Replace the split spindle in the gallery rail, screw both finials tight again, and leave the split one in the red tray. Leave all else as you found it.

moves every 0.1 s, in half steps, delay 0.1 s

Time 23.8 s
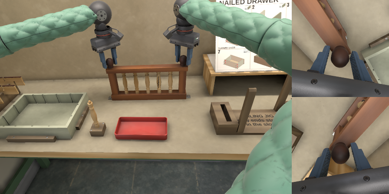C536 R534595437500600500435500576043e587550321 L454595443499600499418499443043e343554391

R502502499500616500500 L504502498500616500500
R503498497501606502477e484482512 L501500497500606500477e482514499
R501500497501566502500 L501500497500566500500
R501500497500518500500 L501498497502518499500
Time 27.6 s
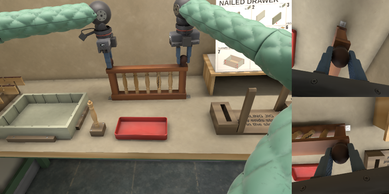C536 R534595437500600500600500509031e587559322 L454595443500600500500500600031e344539388

R504502498500548500500 L503498497500550500500
R501500497500590500500e484492514 L503500497500590500500e486522504
R501502497500612500500 L501502497498612501500
R501500497500612500500e484488514 L502500499500612500500e484524503
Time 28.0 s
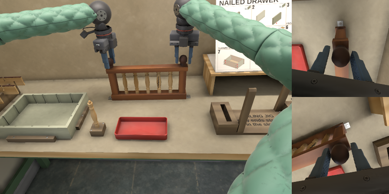C536 R534595437500600500594500466043e587559322 L454595443500600500543500590043e343540389

R501500497501616502500 L502502499500616500500
R501500497501614502500e486488513 L501500497500614500500e483522501
R502502499500618500500 L501500497500616500500
R502500499500616500500 L503500497500616500500e483522501
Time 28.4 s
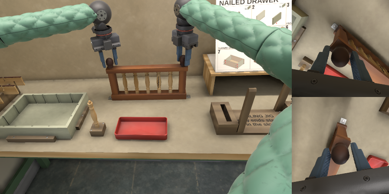C536 R534595437499600500538500407043e587558322 L454595443500600500596500529043e343544389

R501500497500614500500 L501500497500616500500
R503500497500614500500e484486514 L501500497500614500500e482518499
R503502497500616500500 L501500497500616500500
R501500497500616500500e483484515 L504500498500616500500
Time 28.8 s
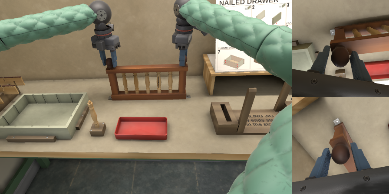C536 R534595437500600500457500410043e587556321 L454595443500600499586500449043e343548390

R501502497501616502500 L502502499500616500500
R502500499501616502500e484486514 L501500497500616500500e482518499
R504500498501616502500 L501500497500616500500
R501498497500616500500e483486515 L503500497500616500500e484514499
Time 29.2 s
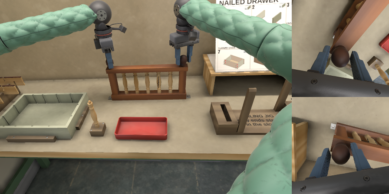C536 R534595437500600501404500471043e587555321 L454595443500600500519500402043e343551391

R501502497498614501500 L503502497500614500500
R501502497498614501500e483486515 L502498499500614500500e484516499
R503502497500614500500 L502500499500614500500
R501500497500616500500e484484514 L501500497500616500500e484518499
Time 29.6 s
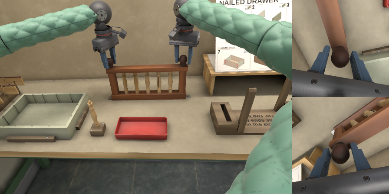C536 R534595437500600500414500552043e587553321 L454595443500600499441499420043e344553391

R501500497501616502500 L503502497500616500500
R501500497501614502500e484484514 L501500497500614500500e480512496
R503502497500614500500 L501502497500614500500
R502500499500614500500 L501498497500614500500e481514498
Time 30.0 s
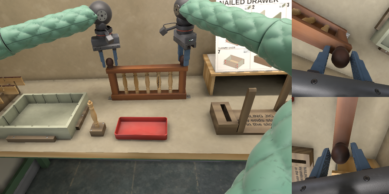C536 R534595437500600500482500598043e587551321 L454595443499600500400499491043e344556392

R502502499500614500500 L502500499500614500500
R501500497500610500477e482482513 L502498499499610498477e482512499
R503500497500568500500 L503502497499568498500
R501498497500518500500 L501500497500518500500
